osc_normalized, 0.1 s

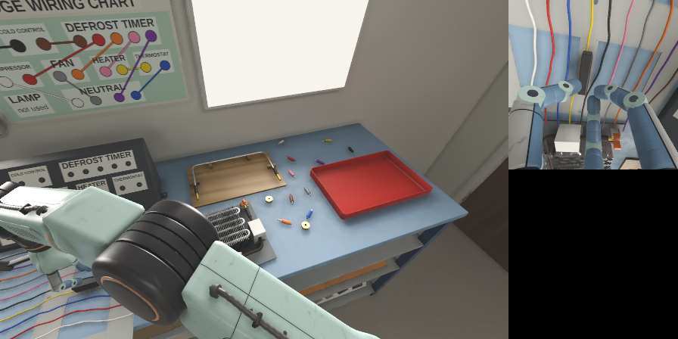R 407 519 65, 1 0 -100, 94 -35 1, 14, tips 0 -26 146, 7 6 146, -8 6 145. Base. Camera 54 185 633, 69 -22 -69, -30 -95 0

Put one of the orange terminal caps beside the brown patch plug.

[0.058, -0.115, 0.011, 0.002, 0.004, -0.337, 0.67, 0.000, 0.014, 0.003, 0.006, 0.003, 0.000, -0.006, 0.001, 0.003, 0.000, 0.000, 0.000]
